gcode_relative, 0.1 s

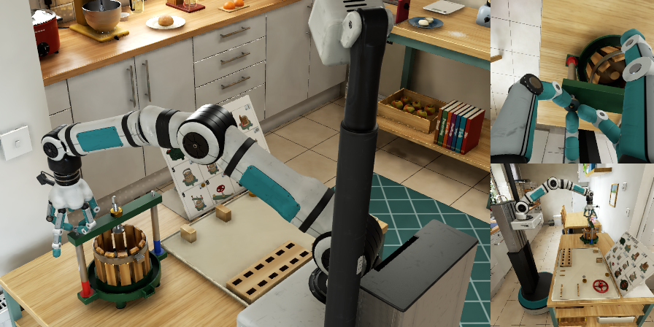R 723 228 262, 0 0 -100, -69 -72 0, 16, tips 0 -16 132, 94 -31 143, 8 12 132, -10 13 132, -93 -30 143. Base. Camera -493 864 1251, 60 -61 -52, -72 -70 0

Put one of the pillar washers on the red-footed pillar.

G91 G1 X-0.2 Y-0.2 Z-5.0 A0.0 B0.0 C0.0 S1.1
